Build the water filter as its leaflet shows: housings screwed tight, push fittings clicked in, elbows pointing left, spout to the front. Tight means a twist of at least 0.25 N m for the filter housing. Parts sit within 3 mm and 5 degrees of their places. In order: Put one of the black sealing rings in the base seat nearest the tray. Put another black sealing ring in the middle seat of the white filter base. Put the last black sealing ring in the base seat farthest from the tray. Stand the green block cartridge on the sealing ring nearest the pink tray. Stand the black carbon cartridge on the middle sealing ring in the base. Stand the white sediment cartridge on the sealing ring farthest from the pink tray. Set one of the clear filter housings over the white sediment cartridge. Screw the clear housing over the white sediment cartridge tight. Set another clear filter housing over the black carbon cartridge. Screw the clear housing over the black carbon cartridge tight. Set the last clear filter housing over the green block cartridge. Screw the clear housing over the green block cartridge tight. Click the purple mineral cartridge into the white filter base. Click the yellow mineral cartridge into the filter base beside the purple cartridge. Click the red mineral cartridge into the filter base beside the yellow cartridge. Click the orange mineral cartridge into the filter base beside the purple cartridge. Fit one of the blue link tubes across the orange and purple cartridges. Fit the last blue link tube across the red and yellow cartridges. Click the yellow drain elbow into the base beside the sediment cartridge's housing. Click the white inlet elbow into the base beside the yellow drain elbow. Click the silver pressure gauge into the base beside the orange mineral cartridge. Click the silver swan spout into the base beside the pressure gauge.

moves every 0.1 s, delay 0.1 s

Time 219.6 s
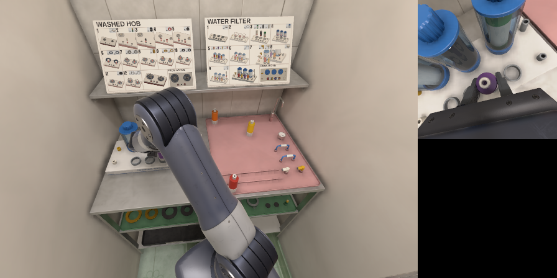C545 R443657388507581558599501488039e481550312

R500496499
hold
hold
R500496499500500500517
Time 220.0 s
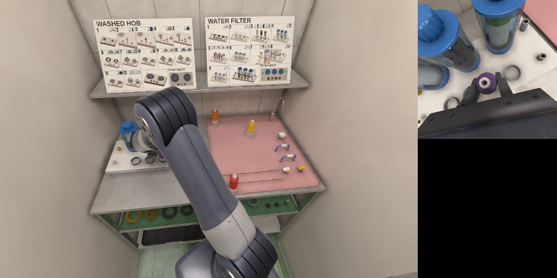C545 R443657388507582557599501488039e481550311

hold
hold
hold
hold
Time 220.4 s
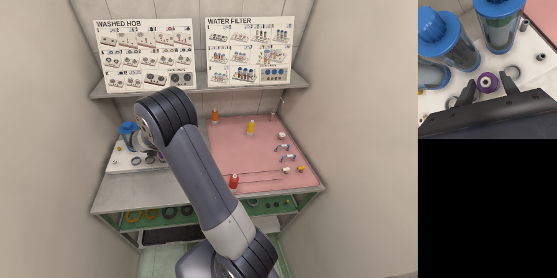C545 R443656388507582557599501488056e481549311

hold
hold
hold
R502500500
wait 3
R500492495500500500504
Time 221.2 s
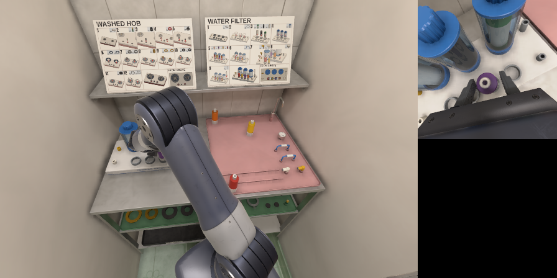C545 R443656388507582557599501488056e481549311

R500486491
R500483488
R500483488
R500481487
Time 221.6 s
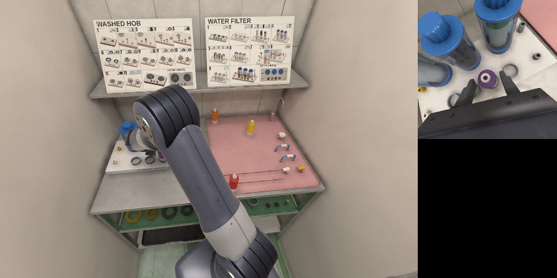C545 R443652385507582557599500488056e483546308

R500480487
R501476485
R507474485
R520478494499501500500
